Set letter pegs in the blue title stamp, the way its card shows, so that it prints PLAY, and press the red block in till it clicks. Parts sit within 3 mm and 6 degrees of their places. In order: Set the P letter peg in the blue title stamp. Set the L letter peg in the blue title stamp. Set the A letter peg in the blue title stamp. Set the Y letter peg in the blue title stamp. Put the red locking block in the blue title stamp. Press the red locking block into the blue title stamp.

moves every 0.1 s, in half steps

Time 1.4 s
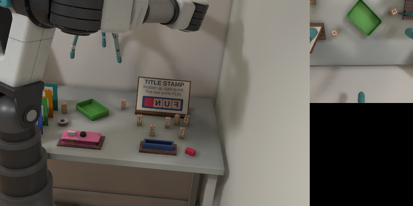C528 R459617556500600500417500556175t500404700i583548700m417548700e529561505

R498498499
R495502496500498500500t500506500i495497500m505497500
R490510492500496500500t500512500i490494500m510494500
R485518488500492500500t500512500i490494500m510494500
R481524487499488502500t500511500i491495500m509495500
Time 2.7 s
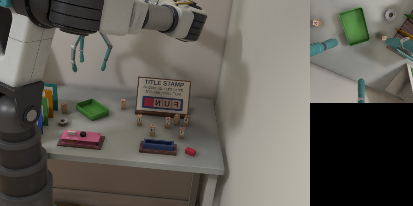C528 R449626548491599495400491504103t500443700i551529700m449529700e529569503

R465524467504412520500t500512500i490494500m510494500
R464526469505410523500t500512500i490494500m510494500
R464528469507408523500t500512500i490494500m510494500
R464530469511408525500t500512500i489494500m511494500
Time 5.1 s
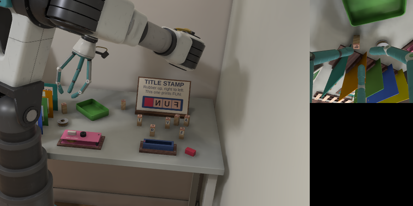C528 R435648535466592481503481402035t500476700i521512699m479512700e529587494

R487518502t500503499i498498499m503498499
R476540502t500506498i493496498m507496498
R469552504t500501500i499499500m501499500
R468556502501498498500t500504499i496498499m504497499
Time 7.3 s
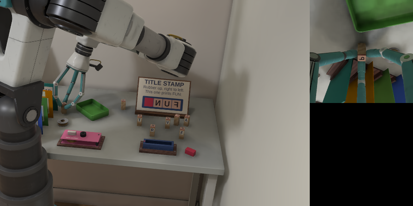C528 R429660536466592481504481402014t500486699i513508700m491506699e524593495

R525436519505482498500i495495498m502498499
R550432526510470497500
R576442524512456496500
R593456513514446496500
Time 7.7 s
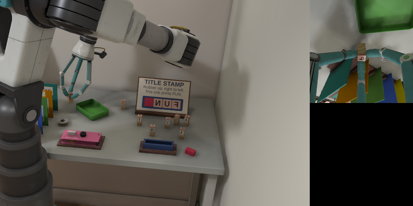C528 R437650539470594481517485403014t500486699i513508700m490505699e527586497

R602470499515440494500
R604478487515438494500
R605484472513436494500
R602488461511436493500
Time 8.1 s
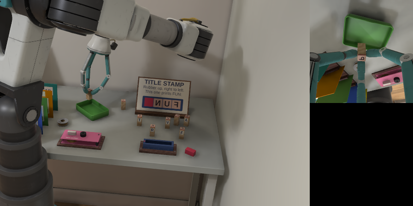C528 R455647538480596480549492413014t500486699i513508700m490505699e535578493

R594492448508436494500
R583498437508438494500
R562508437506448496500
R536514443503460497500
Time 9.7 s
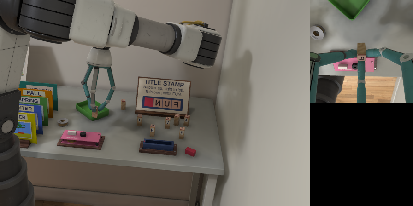C528 R461648508493598480582494443014t500486699i513508700m490506699e534574465

B484500500
hold
hold
hold
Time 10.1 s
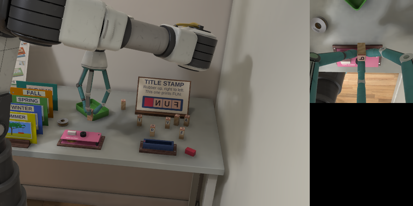C528 R459649505492598479582494443014t500486699i513508700m490506699e531574462

hold
hold
hold
R519494494500496500500
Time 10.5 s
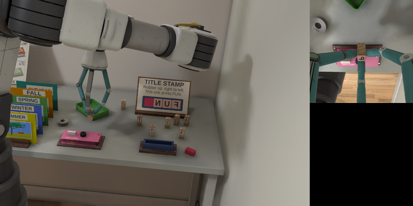C528 R459648505493598479582494443014t500486699i513508700m490506699e531574462

R542490487501488498500
R570490480501474498500
R589490475501456496500
R601492471502436494500
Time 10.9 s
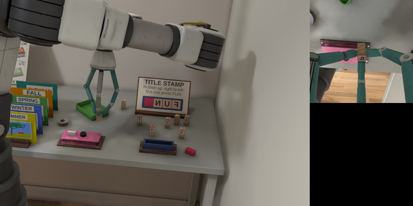C528 R469647502496598479589494454014t500486699i513508700m490506699e536571456

R607494471500422494500
R610496470496412492500i495495498
R610496468492408491500
R610498468490408492500
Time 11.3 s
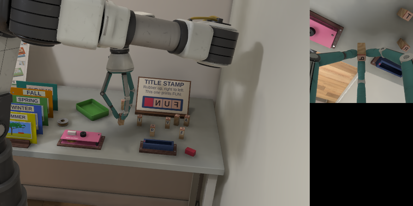C528 R488647497509597480600490499014t500486699i513508700m490506699e541564447

R610498468485408493500
R610500468484408492500
R610502470480408491500
R608506469477410492500
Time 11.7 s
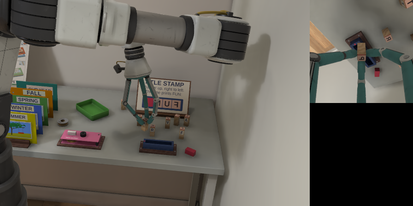C528 R508647492524595481586489550014t500486699i513508700m490506699e545559439

R601512471475416492500
R580524476477430492500
R554532485481446494500
R528526493487466495500i494495497m501498499
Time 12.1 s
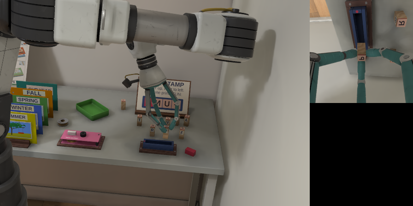C528 R523651488536592481558495582014t500486699i513508700m490506699e546556433

hold
R501504498
R499500497500498500500
hold
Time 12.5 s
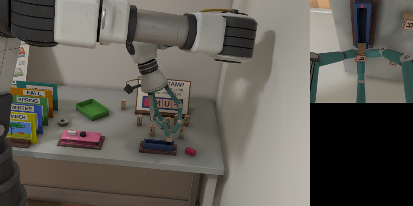C528 R525653488538591481551497586014t500486699i512508699m490505699e546556433

hold
R496500499499498508500
R497504497497496514500
R499506496497496514500
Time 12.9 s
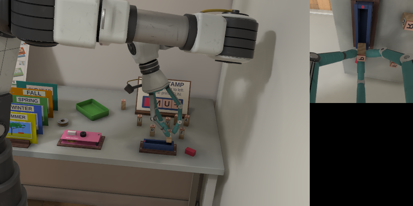C528 R525653487535592481550499586014t500486699i512508699m490505699e546556432

R499508497
R497504501
R496502507i496495498m502500499
R497502508
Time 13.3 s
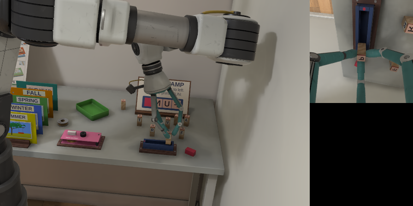C528 R525654487532593481549501587014t500486699i512508699m490505699e546557431

R497504503503500499500
R498504493511500498500e505494474
R496506486522500499500
R498508482528500499500
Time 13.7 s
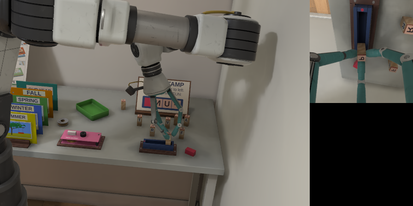C528 R525656487532594485549497587014t500486699i513508699m490506699e547556428

R498512482528500499500
R500512487520500498500
R503508492
hold
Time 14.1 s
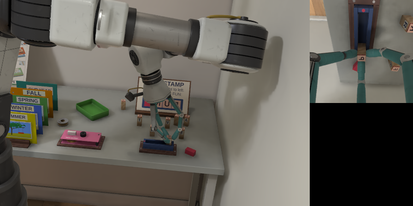C528 R525658486533594497549486586014t500486699i513508699m490506699e548556420

hold
hold
R498498499
hold
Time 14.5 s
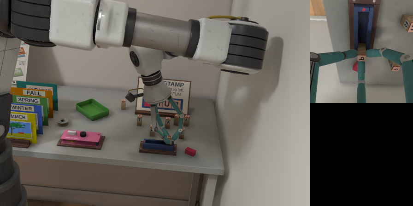C528 R525658486533594498549485586014t500486699i513508699m490506699e548556419

hold
Rt500502499i498497499m501499500
Rt500499500i500500501m501500500
Ri501500500m499501500
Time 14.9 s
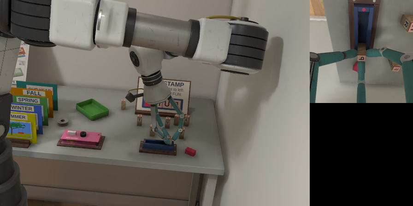C528 R525658486533594497549485586015t500485699i513508699m490506699e548556419

Rt500499500i501501500m498501500
Rt500498500i502501499m497501500
Rt500497500i502501500m497502500
Rt500493500i506503500m492505500
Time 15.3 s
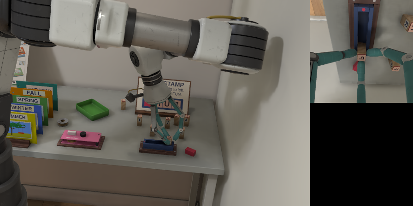C528 R525658486533594497549485586021t500482699i515510699m487507699e548556419

Rt500494500
Rt500496500m494503500
Rm498501501
R497486501502502501500m499501501
